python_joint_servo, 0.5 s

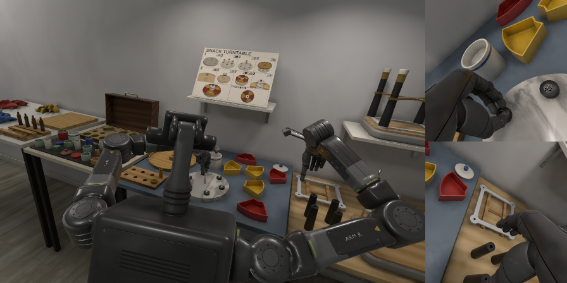R joints 145 69 -91 105 -102 97 -126, 539 -389 194, 0 0 -100, 92 -39 0, 96, tips 15 -12 123, 21 106 124, 4 106 125, -13 107 122, -28 104 102. L joints 122 22 -95 82 71 -67 55, 686 43 48, 2 0 -100, -98 18 -2, 6, tips 15 -35 125, 24 -57 125, 6 -55 123, -10 -40 66, -21 -39 60. Torso joints 80. Base. Camera -282 -138 594, 92 14 -37, 18 -98 8
right.servo_j([2.533, 1.200, -1.594, 1.825, -1.772, 1.687, -2.198])
right.gripper.move(0.096)
right.move_thumb(0.015, -0.012, 0.123)
right.move_index(0.021, 0.106, 0.124)
right.move_middle(0.004, 0.106, 0.125)
right.move_ring(-0.013, 0.107, 0.122)
right.move_little(-0.028, 0.104, 0.102)
left.servo_j([2.136, 0.392, -1.665, 1.439, 1.234, -1.163, 0.965])
left.gripper.move(0.006)
left.move_thumb(0.015, -0.035, 0.125)
left.move_index(0.024, -0.057, 0.125)
left.move_middle(0.006, -0.055, 0.123)
left.move_ring(-0.010, -0.040, 0.066)
left.move_little(-0.021, -0.039, 0.060)
torso.move(0.080)
base.move(0.000, 0.000, 0.000)

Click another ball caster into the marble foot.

right.servo_j([2.537, 1.196, -1.591, 1.819, -1.770, 1.690, -2.200])
left.servo_j([2.133, 0.392, -1.659, 1.439, 1.222, -1.162, 0.968])
left.gripper.move(0.004)
left.move_thumb(0.014, -0.040, 0.124)
left.move_middle(0.007, -0.061, 0.129)
left.move_little(-0.021, -0.039, 0.059)
torso.move(0.079)
